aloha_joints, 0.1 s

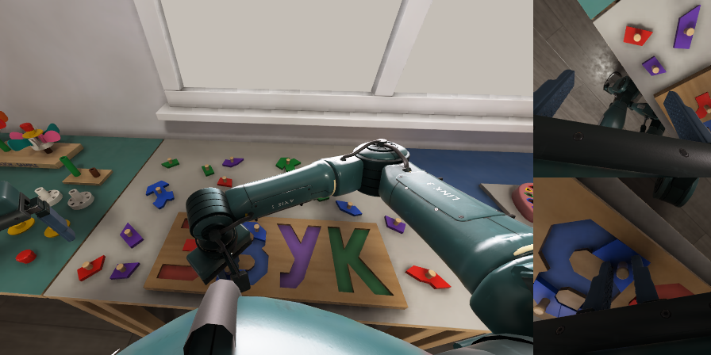R joints 75 10 -93 111 -107 90 -114, 309 33 33, 1 0 -100, -58 82 -1, 24. L joints 97 83 -88 126 -84 97 -108, 337 347 170, 0 0 -100, 48 -88 0, 110. Torso joints 297. Base. Camera 110 -15 489, 71 -14 -69, -19 -98 0
[1.695, 1.449, -1.535, 2.191, -1.464, 1.697, -1.888, 1.00, 1.301, 0.178, -1.632, 1.939, -1.868, 1.572, -1.989, 0.22, 0.297, 0.000, 0.000, 0.000]

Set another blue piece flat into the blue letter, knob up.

[1.695, 1.449, -1.535, 2.192, -1.464, 1.697, -1.888, 1.00, 1.316, 0.180, -1.617, 1.950, -1.852, 1.586, -1.980, 0.22, 0.297, 0.000, 0.000, 0.000]
